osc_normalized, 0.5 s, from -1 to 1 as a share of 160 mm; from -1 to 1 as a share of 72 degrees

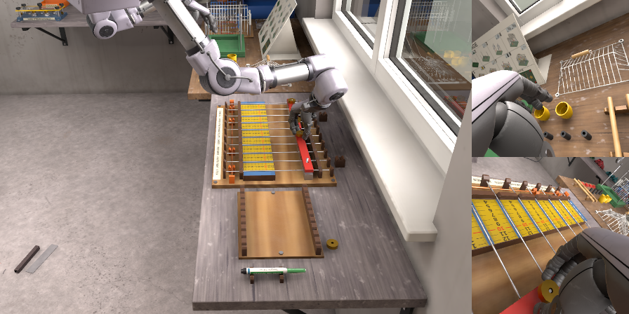R 469 -326 48, 0 0 -100, 1 100 0, 27, tips 15 25 125, 22 67 125, 5 68 125, -12 42 57, -28 40 52. L 487 386 190, 0 0 -100, -100 0 0, 96, tips 15 12 123, 26 -105 124, 5 -106 125, -16 -106 122, -40 -102 103. Base. Camera -328 -1295 743, 42 73 -53, 86 -51 -1

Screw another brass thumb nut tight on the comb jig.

[0.002, 0.001, 0.009, 0.004, 0.002, 0.395, 0.42, 0.000, 0.000, 0.000, 0.000, 0.000, 0.000, 0.000, 0.000, 0.000, 0.001, -0.010, 0.048, 0.002, -0.007, 0.038, 0.000, 0.000, 0.000, 0.000, 0.000, 0.000, -1.00, 0.000, 0.000, 0.000, 0.000, 0.000, 0.000, 0.000, 0.000, 0.000, 0.000, 0.000, 0.000, 0.000, 0.000, 0.000, 0.000, 0.000, 0.000]
